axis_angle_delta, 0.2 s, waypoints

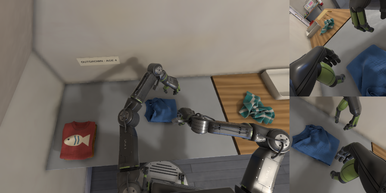R 425 15 136, -10 9 -99, 99 10 -9, 36, tips 15 21 125, 21 72 126, 4 73 125, -12 73 122, -27 75 109. L 601 82 137, -1 -6 -100, 1 100 -6, 36, tips 15 -22 124, 21 -72 125, 4 -73 125, -13 -73 122, -27 -76 109. Base. Camera 138 180 920, 46 7 -89, 16 -99 0

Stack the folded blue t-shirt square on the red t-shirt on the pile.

right position: 1.1 -0.3 -1.5; rotation: 0.20 -0.08 -0.98 15.8; gripper: 3.6; thumb: 0.0 0.0 0.0; index: 0.0 0.0 0.0; ring: 0.0 0.0 0.0; little: 0.0 0.0 0.0
left position: 0.2 -1.5 -1.5; rotation: 0.98 0.18 -0.03 2.1; thumb: 0.0 0.0 0.0; index: 0.0 0.0 0.0; middle: 0.0 0.0 0.0; ring: 0.0 0.0 0.0; little: 0.0 0.0 0.0
base: 0.0 0.0 0.0
